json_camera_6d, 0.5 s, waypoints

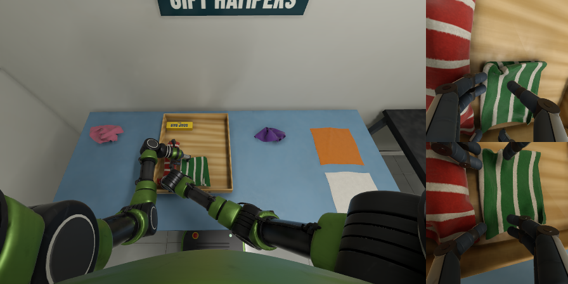R -169 210 951, 26 18 95, 96 -16 -23, 33, tips 0 -26 145, 12 24 146, -12 25 146. L -170 107 1009, 24 39 89, 97 -15 -20, 33, tips 0 26 145, 12 -25 147, -12 -25 147. Base. Head 0 60. Camera 989, 0 -49 -87
{"right": {"position": [-0.169, 0.210, 0.951], "rotation": [-0.111, -0.970, 0.216, 0.960, -0.160, -0.228], "gripper": 0.033, "thumb": [0.000, -0.026, 0.145], "index": [0.012, 0.024, 0.146], "middle": [-0.012, 0.025, 0.146]}, "left": {"position": [-0.170, 0.107, 1.009], "rotation": [-0.054, -0.909, 0.414, 0.969, -0.148, -0.199], "gripper": 0.033, "thumb": [0.000, 0.026, 0.145], "index": [0.012, -0.025, 0.147], "middle": [-0.012, -0.025, 0.147]}, "base": [0.000, 0.000, 0.000], "head": [-0.001, 1.052]}

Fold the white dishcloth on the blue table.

{"right": {"position": [-0.147, 0.181, 0.901], "rotation": [-0.065, -0.972, 0.225, 0.992, -0.087, -0.091], "gripper": 0.038, "thumb": [0.000, -0.028, 0.145], "index": [0.012, 0.027, 0.146], "middle": [-0.012, 0.027, 0.146]}, "left": {"position": [-0.178, 0.080, 0.959], "rotation": [-0.042, -0.915, 0.401, 0.993, -0.084, -0.086], "gripper": 0.038, "thumb": [0.000, 0.028, 0.145], "index": [0.012, -0.027, 0.147], "middle": [-0.012, -0.027, 0.147]}, "base": [0.000, 0.000, 0.000], "head": [-0.002, 1.051]}
